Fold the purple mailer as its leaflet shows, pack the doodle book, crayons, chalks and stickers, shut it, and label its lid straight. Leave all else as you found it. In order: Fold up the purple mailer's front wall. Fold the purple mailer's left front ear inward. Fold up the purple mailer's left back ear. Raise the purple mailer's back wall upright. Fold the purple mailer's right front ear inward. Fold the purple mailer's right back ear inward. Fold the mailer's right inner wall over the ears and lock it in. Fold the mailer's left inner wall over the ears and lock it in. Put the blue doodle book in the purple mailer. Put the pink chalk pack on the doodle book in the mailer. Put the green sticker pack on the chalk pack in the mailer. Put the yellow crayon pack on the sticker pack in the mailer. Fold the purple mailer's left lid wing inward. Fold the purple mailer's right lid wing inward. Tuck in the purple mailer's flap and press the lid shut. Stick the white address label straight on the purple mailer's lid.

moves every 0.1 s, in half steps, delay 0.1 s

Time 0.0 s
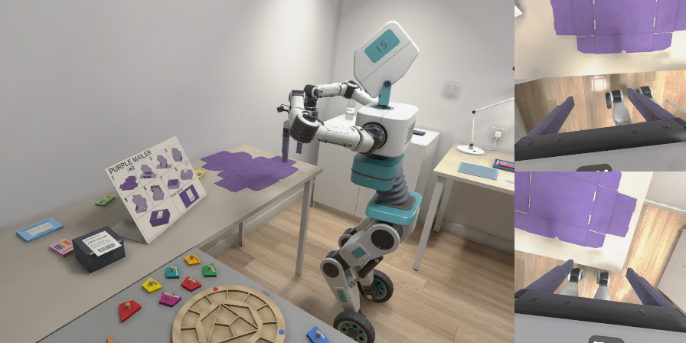C524 R572647673500600500556500583128e633584717 L545642601500600500555500583128e543586527

hold
B500500503
B500500512
B500500523
R498500498 B500500534
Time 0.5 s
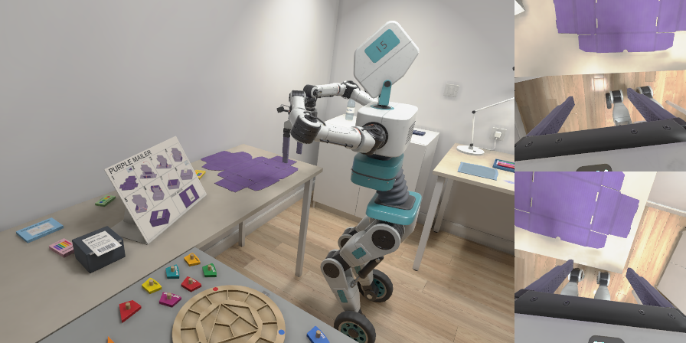C524 R570647670500600500553500585128e629584716 L545642597500600500552500585128e546586522

L500500498 B500500544
B500500553
L500500498 B500500561
B500500567
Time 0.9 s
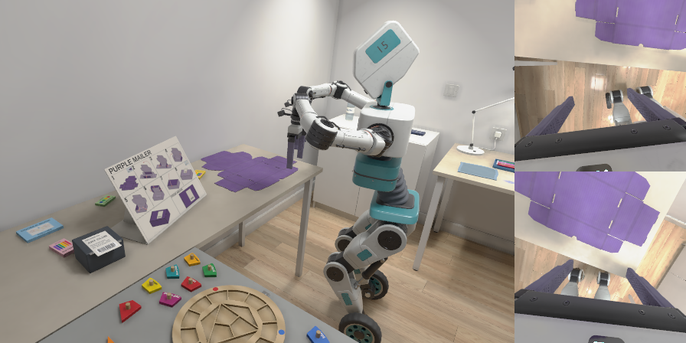C524 R559647655500600500538500592128e610584710 L548642579500600500538500593128e560586506

R500500498 B500500572
B500500575
L500500498 B500500576
B500500575
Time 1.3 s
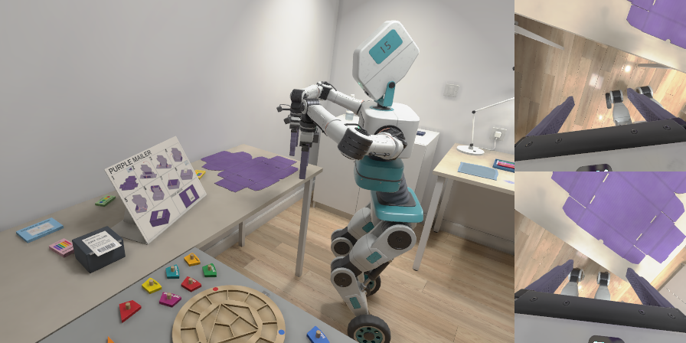C524 R551647634500600500519500598128e592584701 L554642558500600500518500598128e578586491

L500500500 B500500572
B500500568
B500500563
B500500556
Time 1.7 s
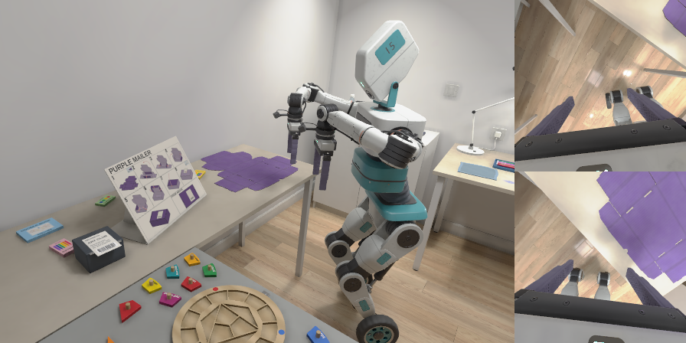C524 R546647608500600500494500600128e567584680 L568642534500600500494500600128e611587474

B500500547
L500500502 B500500537
R500500502 B500500527
B500500516
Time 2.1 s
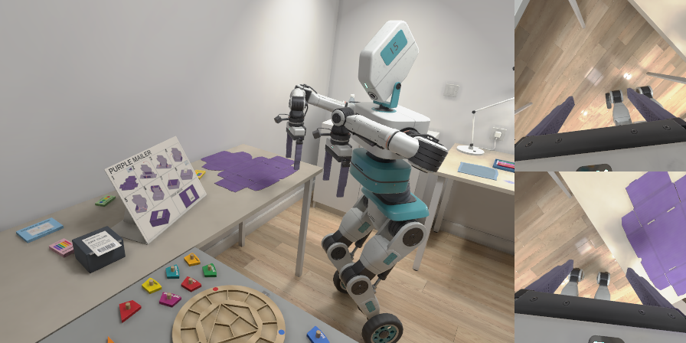C524 R546647595500600500482500598128e559584668 L577642524500600500482500598128e626587469

R500500502 L498500502 B502500505
B511500500
R498500502 B525500499
B539500500
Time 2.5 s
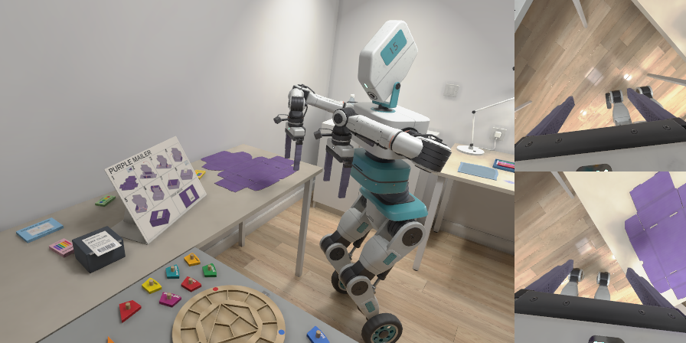C524 R541647593500600500482500598128e553584667 L572642523500600500481500598128e622586468

B550500501
B555500501
B553500501
B547500501
